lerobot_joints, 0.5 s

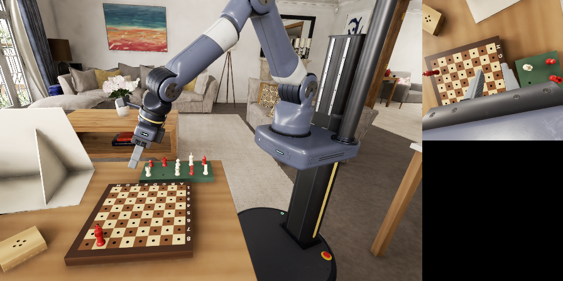R joints -8 51 75 -18 34 38, 661 51 902, 39 -11 -91, -28 -96 0, 36. Torso joints 520. Base. Camera 683 601 1182, -38 -84 -39, -92 40 4
{"j1.pos": -8.4, "j2.pos": 51.0, "j3.pos": 74.7, "j4.pos": -17.8, "j5.pos": 33.7, "j6.pos": 37.8, "grip.pos": 33, "t1.pos": 520.3, "forward.pos": 0.0, "left.pos": 0.0, "turn_left.pos": 0.0}

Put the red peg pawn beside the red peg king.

{"j1.pos": 4.4, "j2.pos": 46.5, "j3.pos": 85.7, "j4.pos": -10.2, "j5.pos": 25.3, "j6.pos": 20.4, "grip.pos": 33, "t1.pos": 520.3, "forward.pos": 0.0, "left.pos": -0.1, "turn_left.pos": 0.0}
